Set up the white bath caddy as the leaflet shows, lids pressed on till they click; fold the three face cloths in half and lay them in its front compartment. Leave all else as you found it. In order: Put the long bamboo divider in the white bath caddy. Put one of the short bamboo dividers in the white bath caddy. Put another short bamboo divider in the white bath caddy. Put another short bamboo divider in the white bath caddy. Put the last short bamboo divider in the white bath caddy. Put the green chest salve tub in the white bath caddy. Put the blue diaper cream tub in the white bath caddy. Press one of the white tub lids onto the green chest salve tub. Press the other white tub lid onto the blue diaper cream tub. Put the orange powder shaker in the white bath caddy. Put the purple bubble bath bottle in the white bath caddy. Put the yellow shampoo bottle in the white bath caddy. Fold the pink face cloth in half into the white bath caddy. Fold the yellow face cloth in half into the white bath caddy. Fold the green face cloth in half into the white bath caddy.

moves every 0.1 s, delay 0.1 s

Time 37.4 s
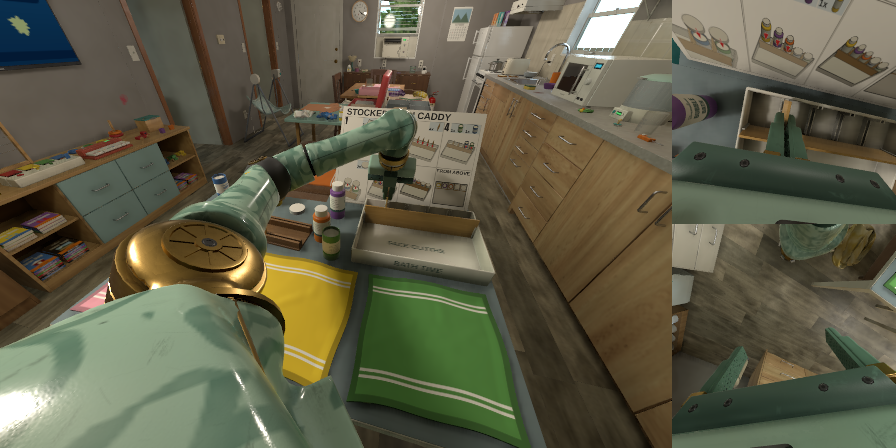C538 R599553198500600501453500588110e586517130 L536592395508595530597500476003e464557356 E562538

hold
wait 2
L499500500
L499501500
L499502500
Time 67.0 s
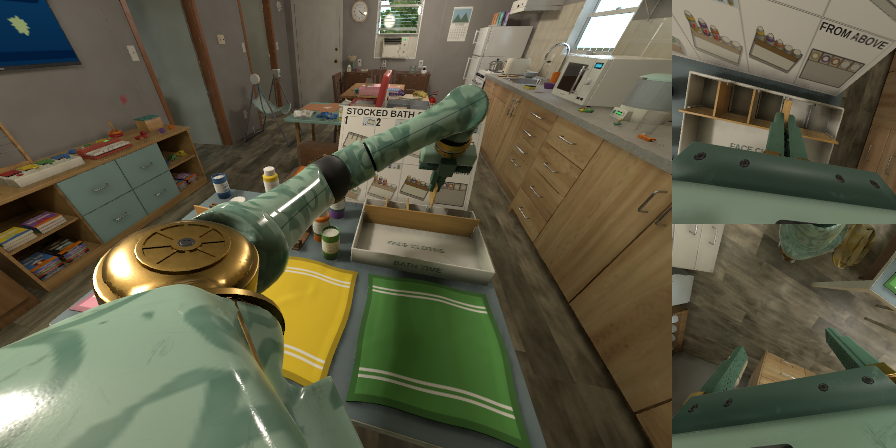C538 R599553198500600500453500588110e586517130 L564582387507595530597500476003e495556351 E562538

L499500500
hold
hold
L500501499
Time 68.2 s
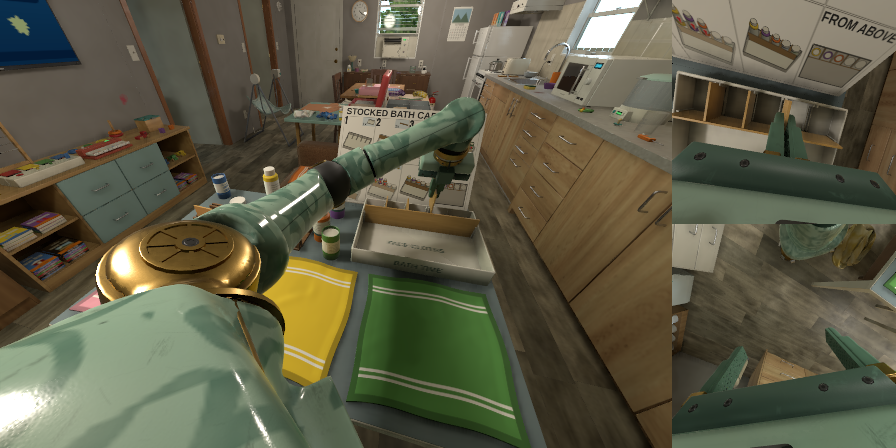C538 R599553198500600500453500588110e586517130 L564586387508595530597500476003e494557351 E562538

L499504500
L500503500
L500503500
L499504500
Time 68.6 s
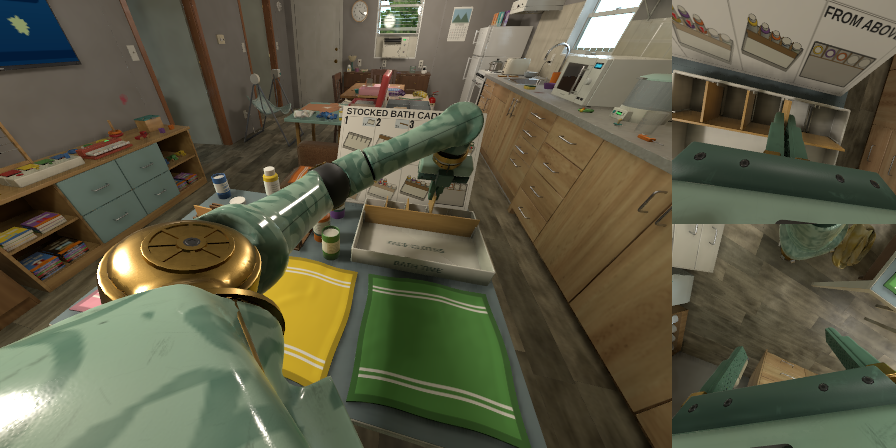C538 R599553198500600500453500588110e586517130 L564588387508595530597500476003e494558351 E562538

L499504500
hold
hold
L500499499
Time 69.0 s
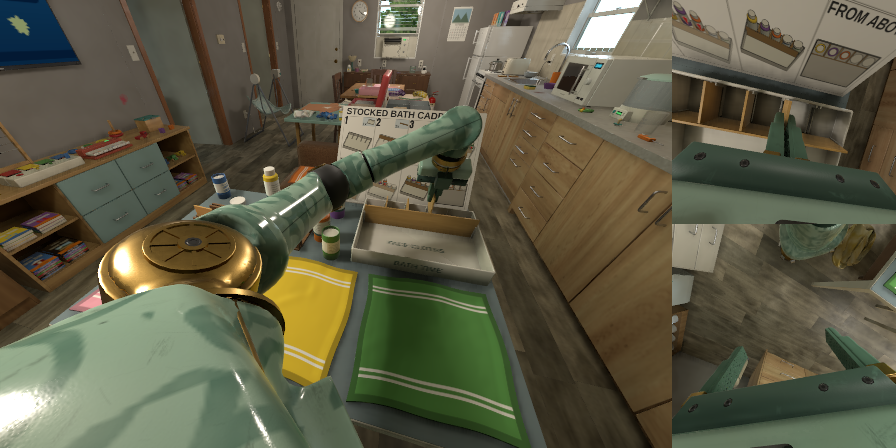C538 R599553198500600500453500588110e586517130 L564589387508595530597500476003e494559351 E562538

hold
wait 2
L500500500
L500501500
hold
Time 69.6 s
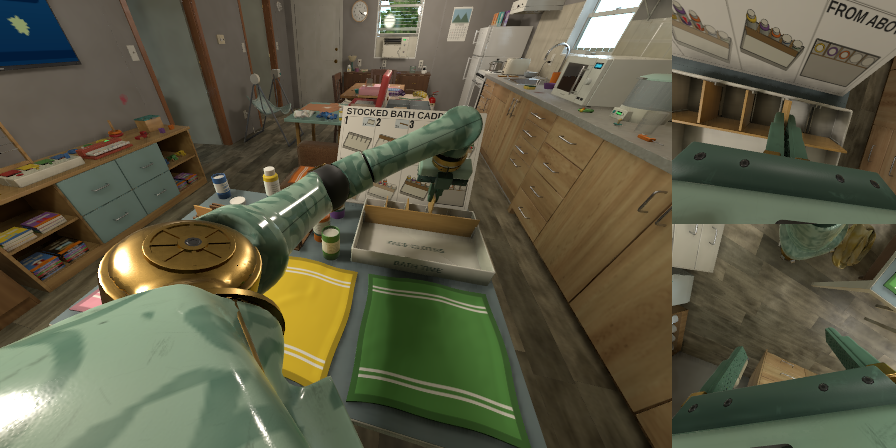C538 R599553198500600500453500588110e586517130 L564589387508595530597500476003e494559351 E562538

L499501500
L499502500
L500502499
L500502499
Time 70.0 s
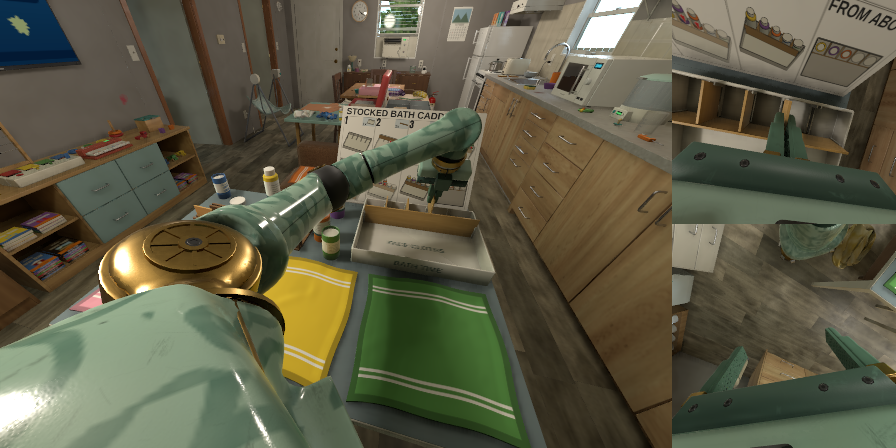C538 R599553198500600500453500588110e586517130 L564590387508595530597500476003e494560351 E562538

L499502500
L499502500
L499502500
L500503500
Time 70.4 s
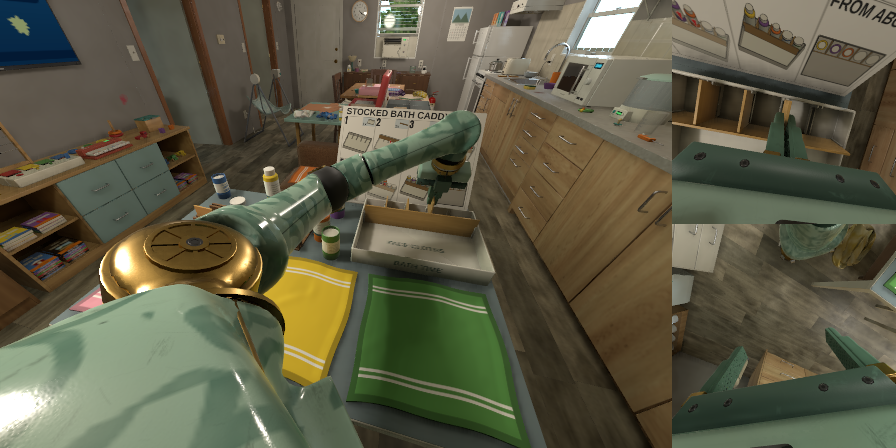C538 R599553198500600500453500588110e586517130 L564591387508595530597500476003e494560351 E562538

L500503500
L500503499
L499503499
L499503500
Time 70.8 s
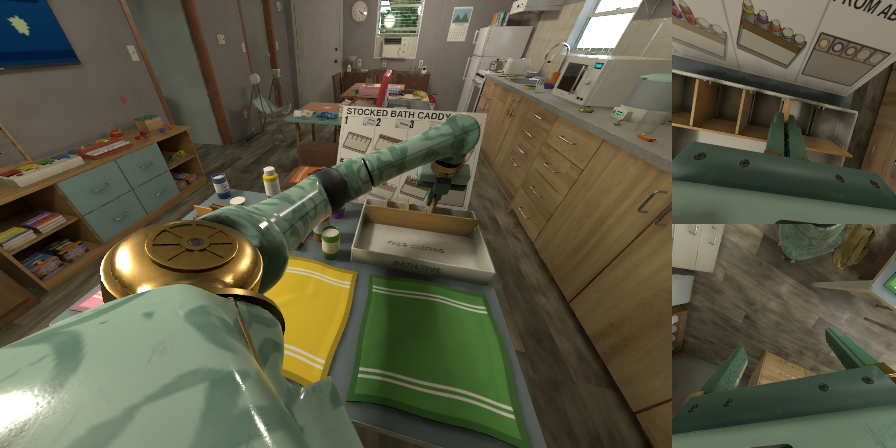C538 R599553198500600500453500588110e586517130 L565593387508595530597500476003e493561351 E562538

L499503500
L500502500
L500502500
L500503499
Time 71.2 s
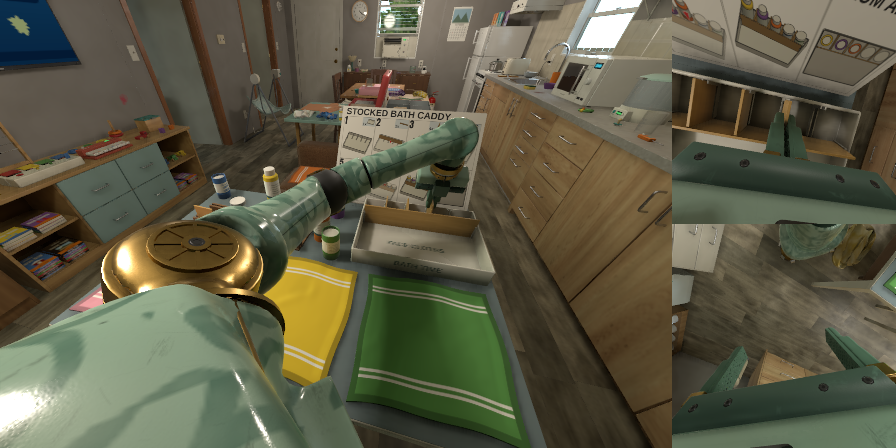C538 R599553198500600500453500588110e586517130 L564594387508595530597500476003e493562351 E562538

L499503499
L499503500
L499503500
L500503500
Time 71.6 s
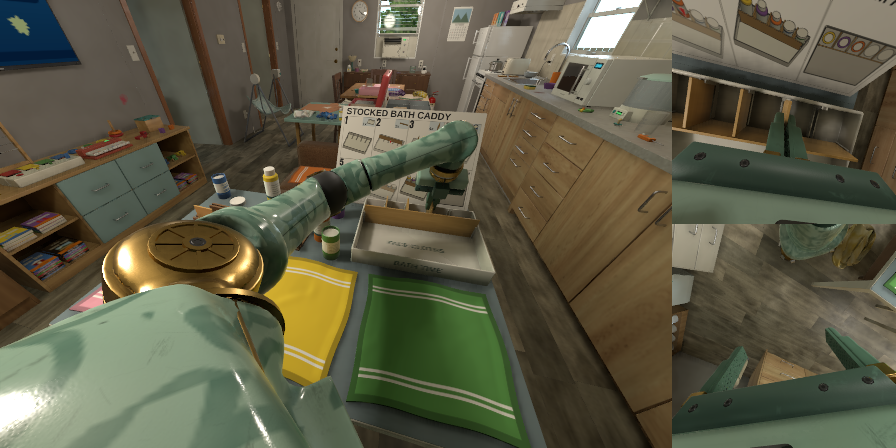C538 R599553198500600500453500588110e586517130 L564596387508595530597500476003e493562351 E562538

L500502500
L499502499
L499502499
L500502500
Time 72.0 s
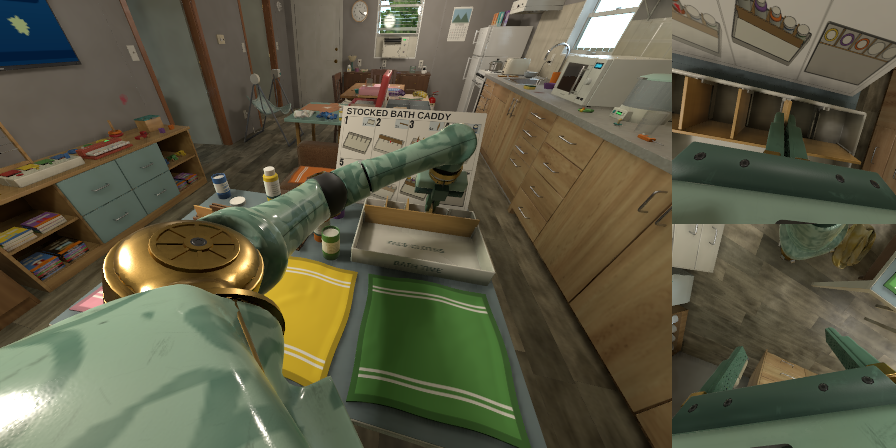C538 R599553198500600500453500588110e586517130 L564597387508595531597500476003e493563351 E562538

L500498500
hold
hold
hold
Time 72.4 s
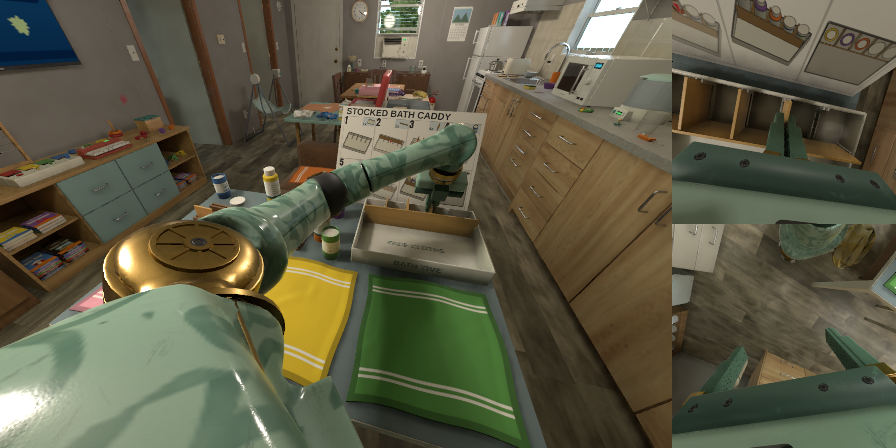C538 R599553198500600500453500588110e586517130 L564597387508595530597500476003e493563351 E562538

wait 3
L499499499500501500500
L499500499
hold
L499501499
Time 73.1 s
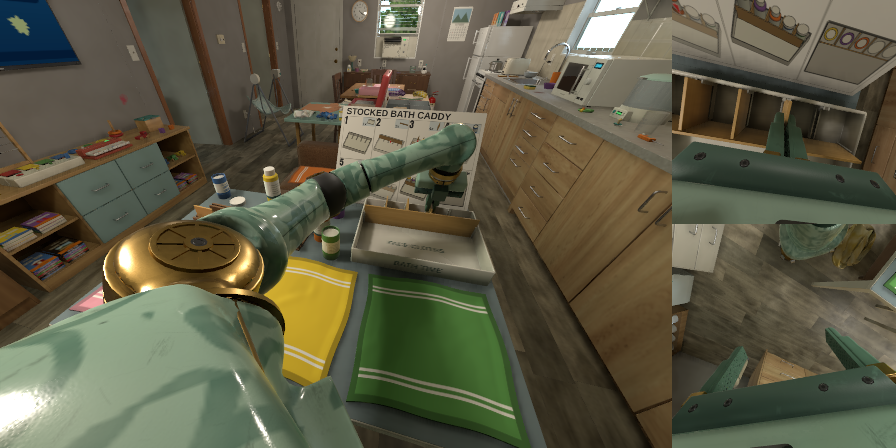C538 R599553198500600500453500588110e586517130 L564597387508595530597500475003e493563351 E562538

hold
L499501499
L499501499
L500502499
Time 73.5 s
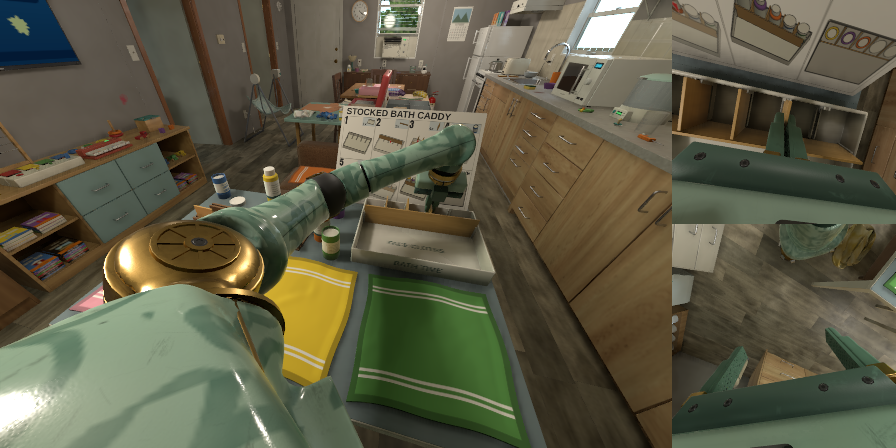C538 R599553198500600500453500588110e586517130 L564598387508595530597500475003e492563351 E562538

hold
L499502499
hold
L499502499
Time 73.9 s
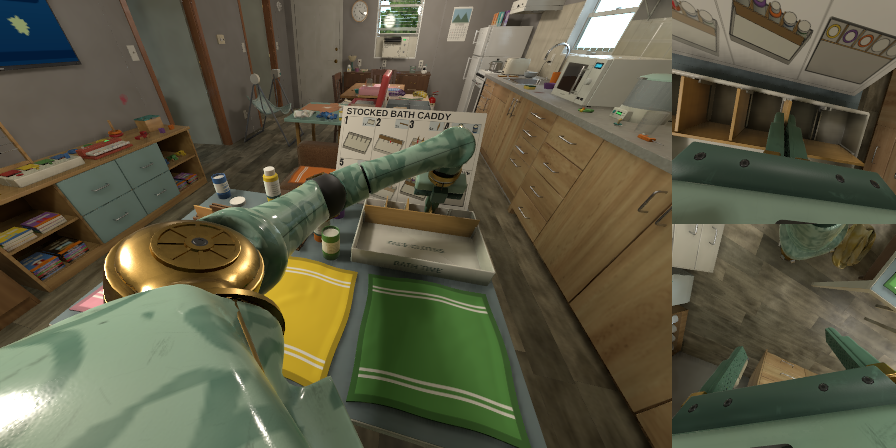C538 R599553198500600500453500588110e586517130 L564598387508595530597500475003e492564350 E562538

L500499499
hold
L499498499
hold
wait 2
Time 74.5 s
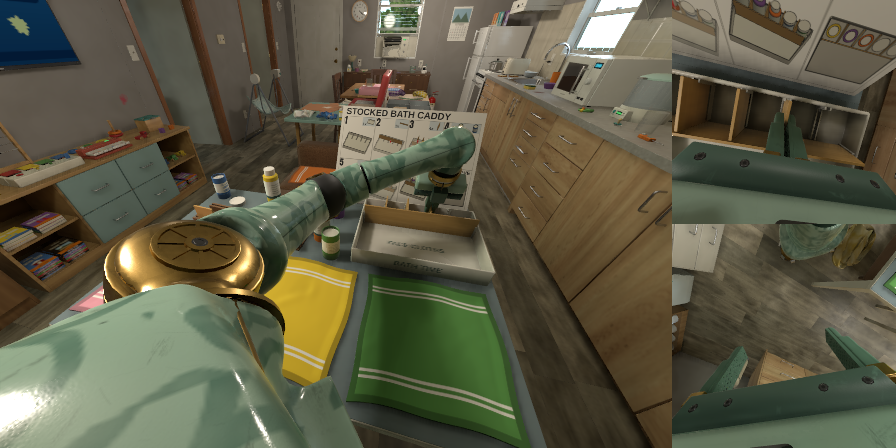C538 R599553198500600500453500588110e586517130 L564598387508595530597500475003e492564350 E562538

hold
L500499500
L500500500
L499501500
hold
L499501500
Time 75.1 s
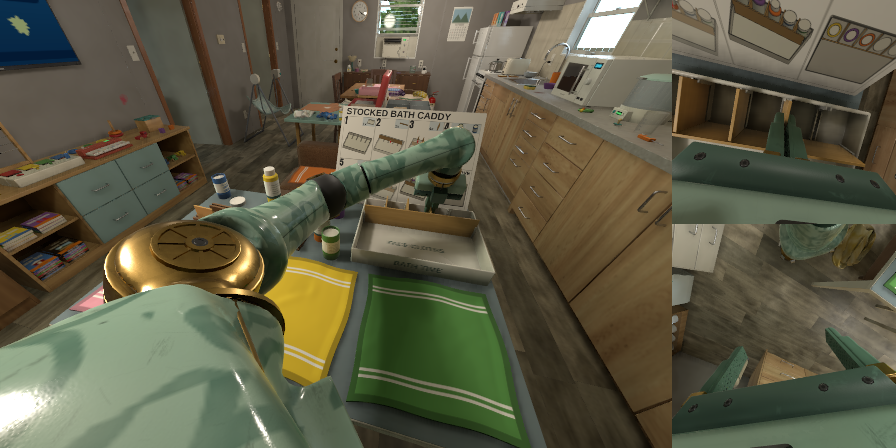C538 R599553198500600500453500588110e586517130 L564599387508595530597500475003e492564350 E562538

L500501500
L500501500
L500501500
L499501499
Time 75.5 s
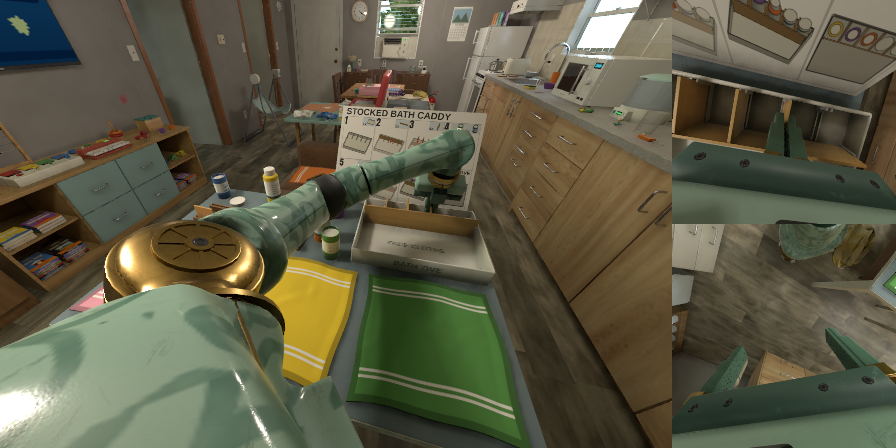C538 R599553198500600500453500588110e586517130 L564600387508595530597500475003e493564350 E562538

L499501499
L500501500
L500501500
hold
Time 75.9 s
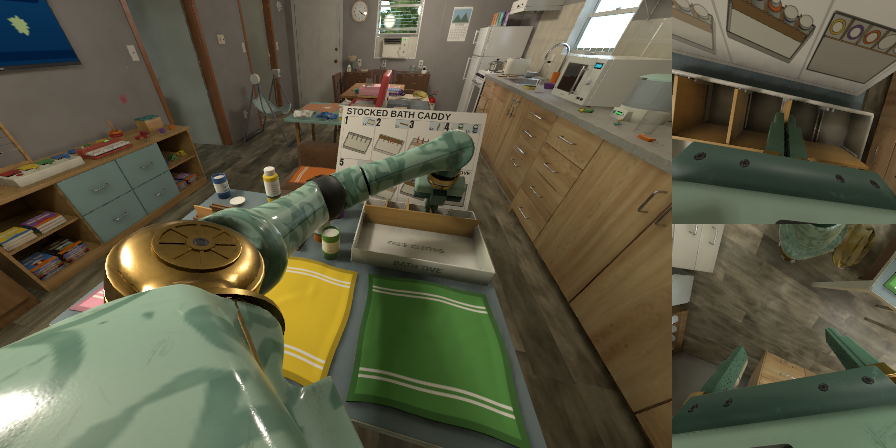C538 R599553198500600500453500588110e586517130 L564600387508595530597500475003e492564350 E562538

hold
L499500500500500499517
hold
hold
hold
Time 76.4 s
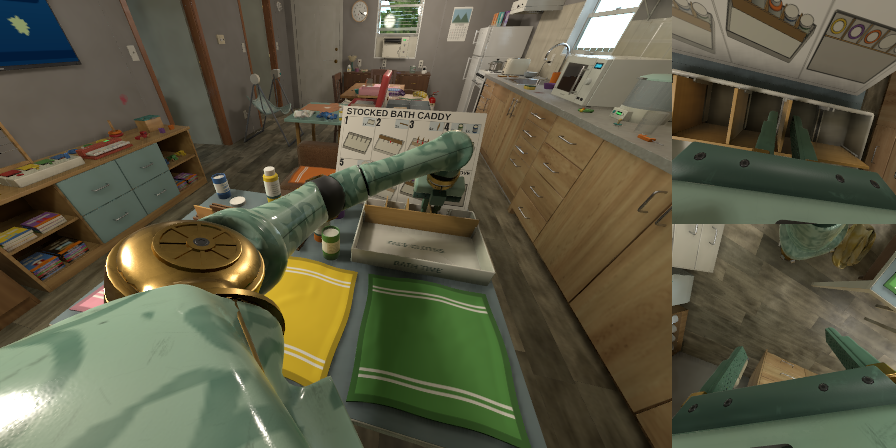C538 R599553198500600500453500588110e586517130 L564600387509595530597499475020e492565350 E562538

hold
hold
hold
L500491499
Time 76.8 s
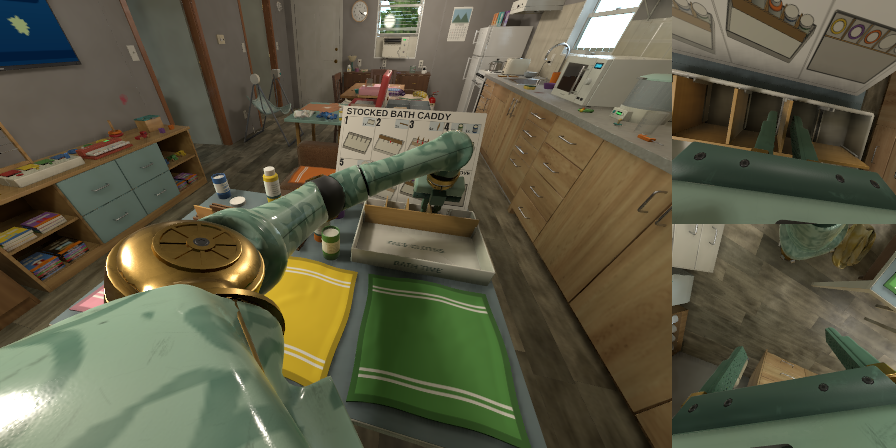C538 R599553198500600500453500588110e586517130 L564600387509595530597499475020e492565350 E562538

L499480498500500500503
L496469496500496501500
L493464494500492501500
L489470493500491501500
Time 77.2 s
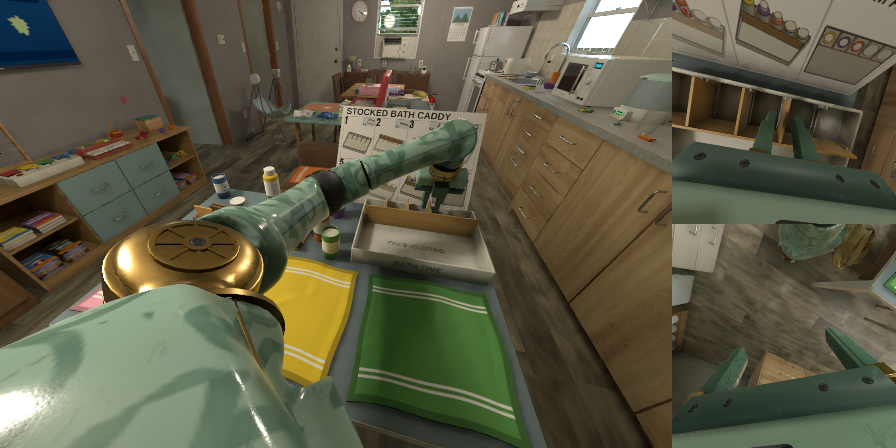C538 R599553198500600500453500588110e586517130 L564593386507595531597500478023e493561351 E562538

L485479493499490500500
L479487493499489500500
L474491494499490501500
L470492495498490500500
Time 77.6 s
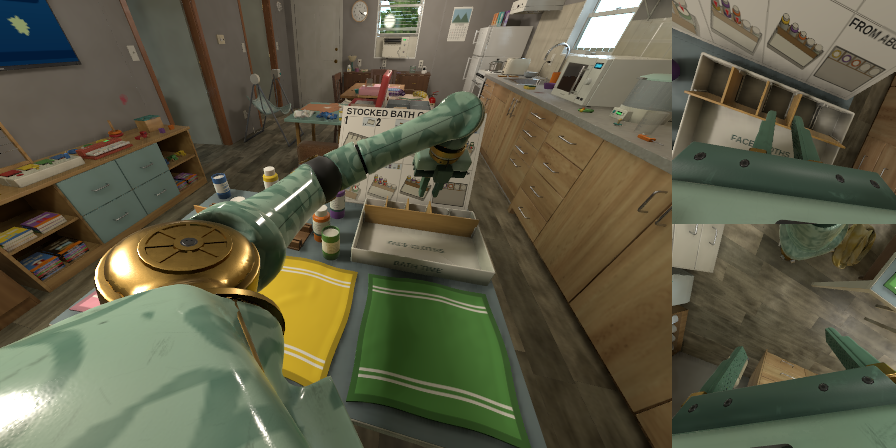C538 R599553198500600500453500588110e586517130 L556582383502595531600500494023e486554354 E562538

L466492497498490500500
L461493497498490500500
L458494498498490500500
L456495498498490501500
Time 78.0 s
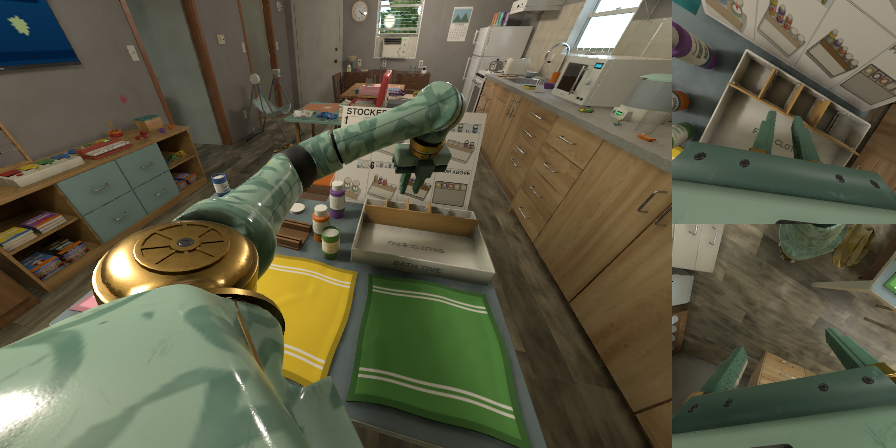C538 R599553198500600501453500588110e586517130 L541579382498595530600499509023e471550357 E562538

L454496499498490501500
L451496500498490500500
L450496500498490500500
L450497500498490500500
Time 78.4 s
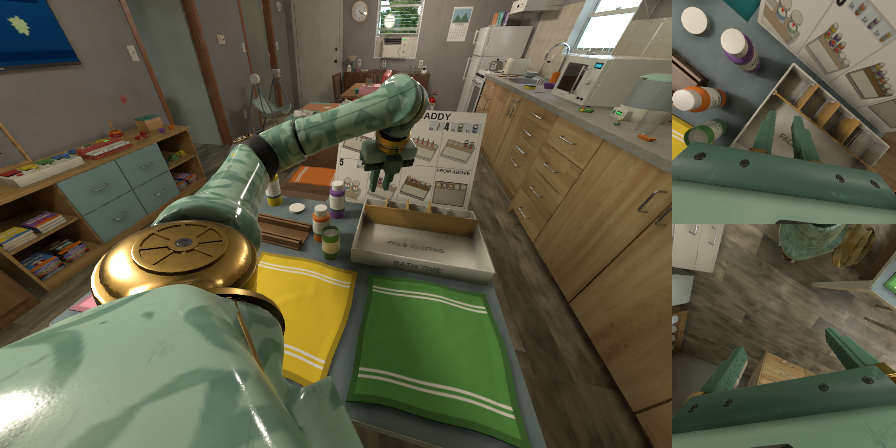C538 R599553198500600501453500588110e586517130 L521576382494596528597499524023e453545355 E562538

L450498500498490501500
L451498500498490501500
L452499501498490500500
L454499501498490500500
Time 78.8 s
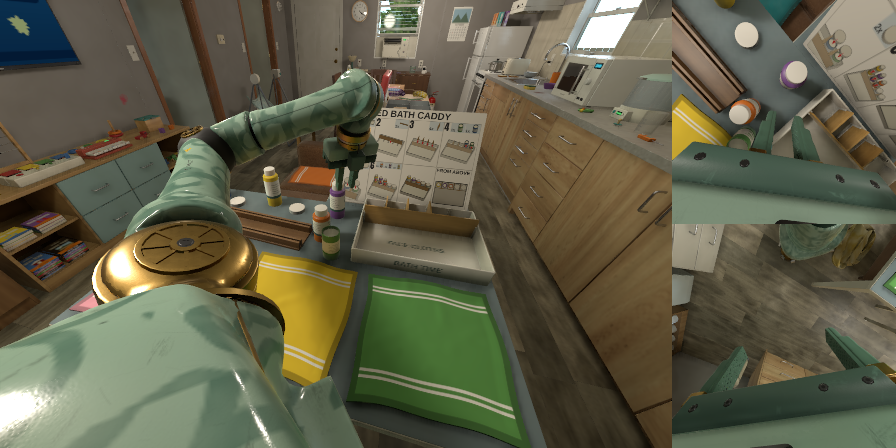C538 R599553198500600501453500588110e586517130 L499575382490596525592500538023e434540349 E562538

L455499501499490500500
L457500501499490500500
L458500500499490501500
L457500501500490501500
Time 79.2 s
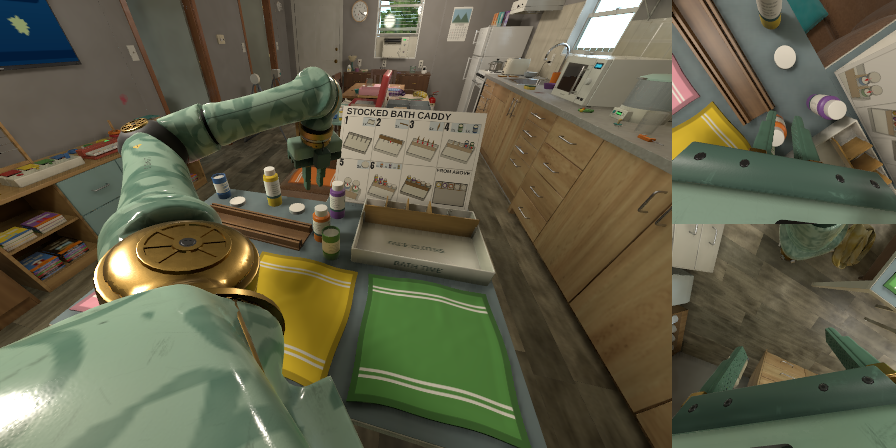C538 R599553198500600501453500588110e586517130 L480575382487597521586500552023e420536340 E562538

L458500502500491501500e476497479
L457501503500490501500e478500479
L457502503500490501500e479499478
L456502503500490501500e480501478
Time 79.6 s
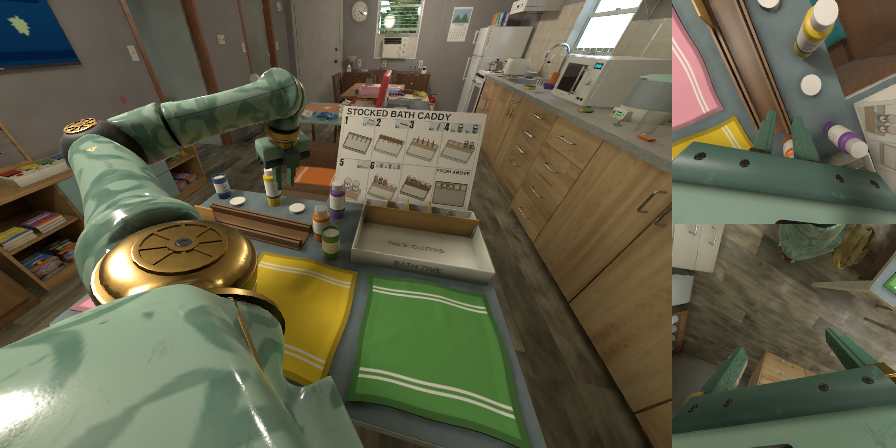C538 R599553198500600501453500588110e586517130 L461576383483597519577501564023e410534330 E562538

L457502503501491500500
L457502503501490500500
L457502503500490501500
L459503503500491501500
